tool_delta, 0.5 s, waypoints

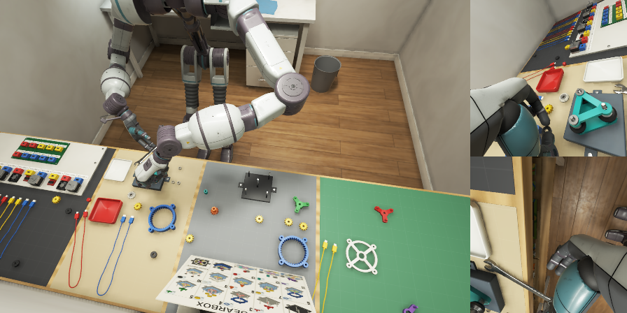R -462 982 685, 79 6 -61, -5 100 3, 84, tips 21 6 153, 30 110 154, 6 110 155. L -362 889 431, 0 100 0, 85 0 52, 5, tips 24 -38 133, 27 -72 136, 9 -55 79. Base. Camera 984, -4 85 52, 100 4 0

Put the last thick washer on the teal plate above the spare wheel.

R500500500500500500501t500500500i500500500m500500500 L562501499499499459495t501492497i501507497m500500500 B500500500
